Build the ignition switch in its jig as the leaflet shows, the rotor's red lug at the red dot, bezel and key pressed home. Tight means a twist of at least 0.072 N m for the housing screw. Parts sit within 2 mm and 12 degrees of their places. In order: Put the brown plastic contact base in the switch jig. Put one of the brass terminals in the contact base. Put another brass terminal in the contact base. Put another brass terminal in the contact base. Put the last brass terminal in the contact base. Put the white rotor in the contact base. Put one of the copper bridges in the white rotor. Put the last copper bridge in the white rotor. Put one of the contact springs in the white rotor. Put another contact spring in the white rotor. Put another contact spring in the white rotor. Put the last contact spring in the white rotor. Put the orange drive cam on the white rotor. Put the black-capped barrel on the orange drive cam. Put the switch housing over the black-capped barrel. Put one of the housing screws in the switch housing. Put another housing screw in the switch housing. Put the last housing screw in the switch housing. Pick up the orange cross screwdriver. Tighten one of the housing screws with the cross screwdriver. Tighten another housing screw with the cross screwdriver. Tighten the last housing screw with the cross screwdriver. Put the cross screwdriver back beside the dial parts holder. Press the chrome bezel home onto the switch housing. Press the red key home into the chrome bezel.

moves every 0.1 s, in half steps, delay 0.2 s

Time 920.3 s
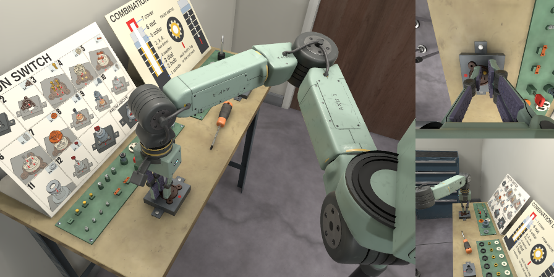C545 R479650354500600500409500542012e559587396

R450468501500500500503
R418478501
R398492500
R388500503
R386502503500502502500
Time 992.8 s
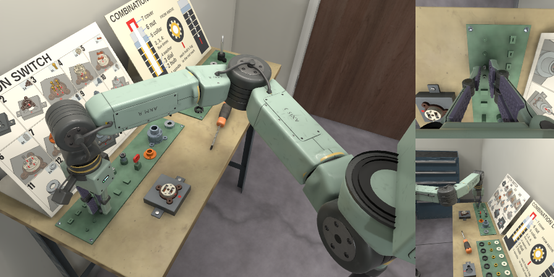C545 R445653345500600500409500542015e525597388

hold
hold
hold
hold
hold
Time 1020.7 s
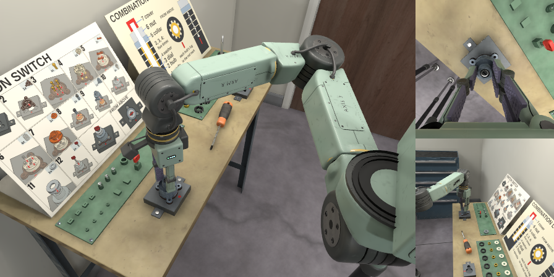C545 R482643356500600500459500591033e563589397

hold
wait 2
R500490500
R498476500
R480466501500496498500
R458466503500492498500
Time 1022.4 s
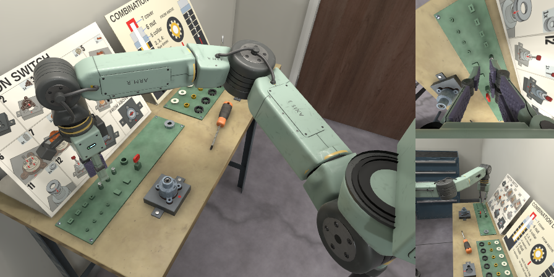C545 R442641359507600505432501574017e524587386

R494526500
R500508500
hold
R500500500500500500500
R500502500
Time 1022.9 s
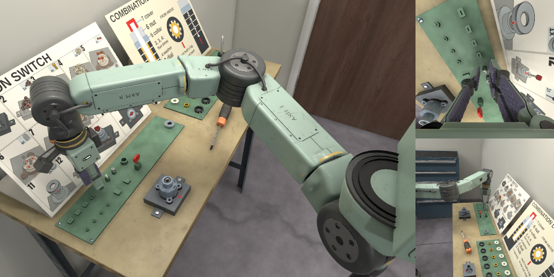C545 R438648359506600506430500571017e520592384

R500506500
R500512500
R500514500
R500514500
hold
R500506500
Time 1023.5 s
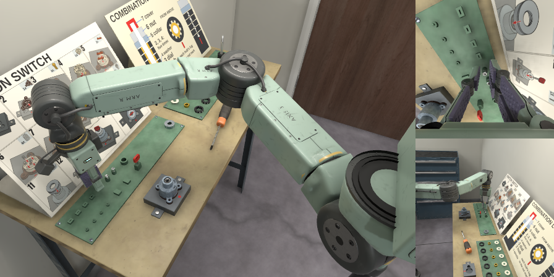C545 R438651359506600506430500571017e520593385

hold
hold
hold
R500498500500500500483
hold
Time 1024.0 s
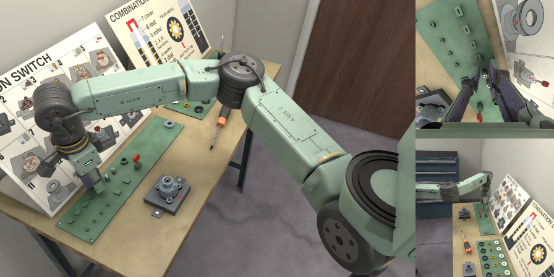C545 R438652359506600506430500571017e520593385

hold
hold
hold
hold
hold
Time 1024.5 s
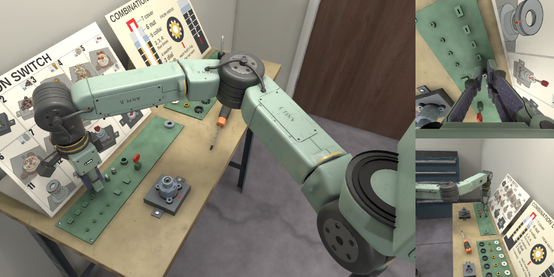C545 R438652359506600506430500571008e520593385

hold
hold
hold
R500488500
R502472500500502500500
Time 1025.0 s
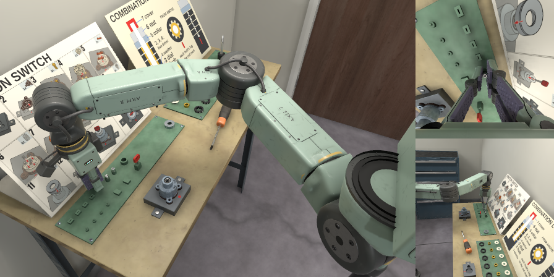C545 R438652359506600506430500571007e520593385

R512452499500508500500
R530444500500518500500
R560454500500532500500
R586470501500544498500
R604486500498554498500
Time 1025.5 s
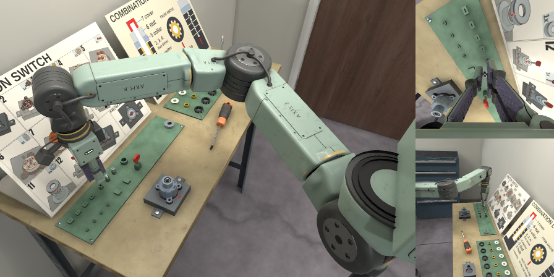C545 R442642359506600506436499577007e523589385

R606496499498556498500e590494533
R600508498498550498500
R584518499500540498500
R554528499500526498500
R526532500500514498500
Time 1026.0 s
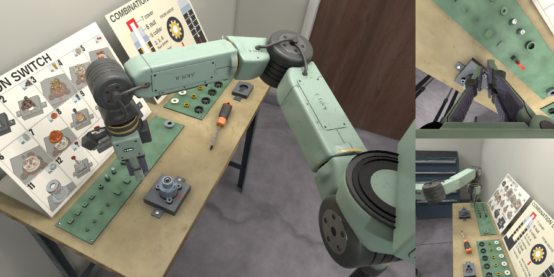C545 R468640359508600502475500597007e544585393

R508524500498506498500
hold
hold
hold
R500502500
R502504500
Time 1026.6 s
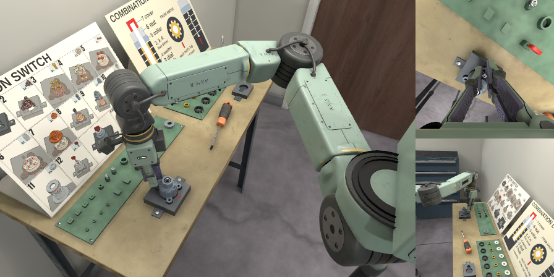C545 R473645359509600501485500599007e550587395

R504508498
R504510498
R502510498
R500508500
R500506500
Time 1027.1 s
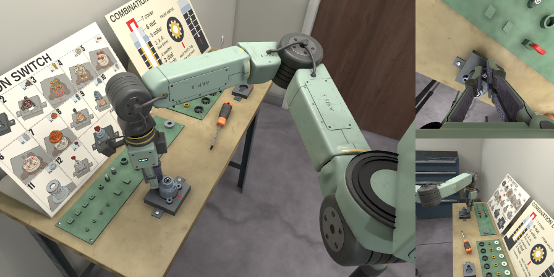C545 R474647359509600501485500599007e551587395

R500506500
hold
R500504500
R500504500
R500506500
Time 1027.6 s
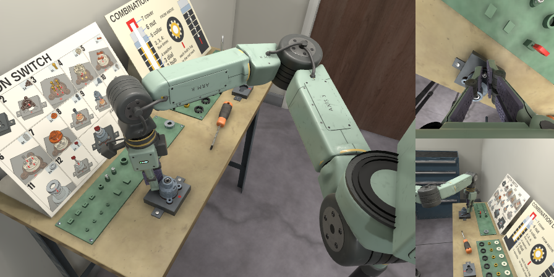C545 R474648359509600501485500599007e551588395

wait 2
R498504502
hold
R498502500
hold
R500498498
